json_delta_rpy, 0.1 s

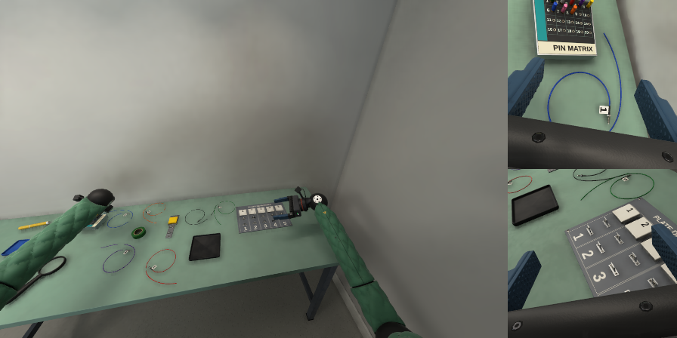R 768 -231 129, 28 90 -34, 96 -29 0, 110. L 919 667 113, 47 52 -71, 87 -40 29, 90. Base. Camera 152 -12 757, 85 -14 -52, -16 -99 0

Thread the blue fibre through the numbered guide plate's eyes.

{"left": {"position": {"x": 4.0, "y": -6.3, "z": -2.0}, "rotation": {"roll": -0.1, "pitch": 1.5, "yaw": -1.3}, "grip": 0.45}}
